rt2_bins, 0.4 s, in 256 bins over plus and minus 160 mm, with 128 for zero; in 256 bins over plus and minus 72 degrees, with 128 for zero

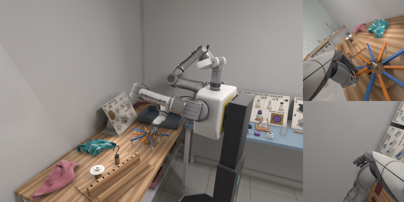R 440 -543 653, 95 -30 8, -24 -88 -42, 104, tips 9 -10 133, 25 112 135, 7 113 135, -11 113 131. L 454 76 109, 0 7 -100, -3 -100 -7, 3, tips 17 -39 134, 26 -59 136, 7 -59 135, -11 -47 60. Base. Camera -325 1138 893, 57 -74 -36, -79 -61 0

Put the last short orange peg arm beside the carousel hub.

0 128 128 128 128 128 128 0 128 128 128 128 128 128 128 128 128 128 128 128 129 129 118 126 130 128 255 128 128 127 128 128 128 128 128 128 128 128 128 128 128 128
